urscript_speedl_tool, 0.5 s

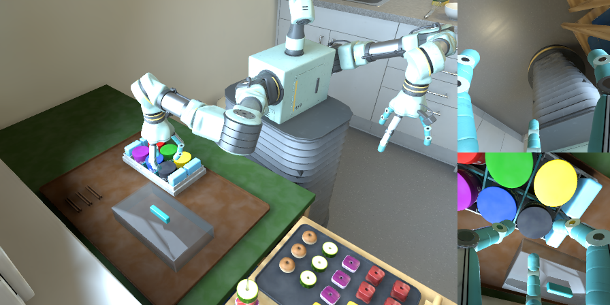R -216 664 789, 1 100 2, 69 1 -72, 58, tips 0 -37 147, 32 18 146, -32 18 147. L 486 602 798, 0 100 0, -77 0 -64, 142, tips 0 82 147, 71 -41 147, -71 -41 147. Base. Camera 1547, -1 63 77, 100 2 0

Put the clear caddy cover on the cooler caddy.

speedl(in_tool([-0.098, 0.173, -0.003, -0.02, -0.01, 1.54]), a=5) # right
rq_move(178) # right
set_thumb([0.000, 0.011, 0.000]) # right
set_index([-0.011, -0.007, 0.001]) # right
set_middle([0.012, -0.007, 0.001]) # right
speedl(in_tool([0.000, 0.000, 0.000, 0.00, 0.00, 0.00]), a=5) # left
rq_move(0) # left
set_thumb([0.000, 0.000, 0.000]) # left
set_index([0.000, 0.000, 0.000]) # left
set_middle([0.000, 0.000, 0.000]) # left
set_base([0.000, 0.000, 0.000])
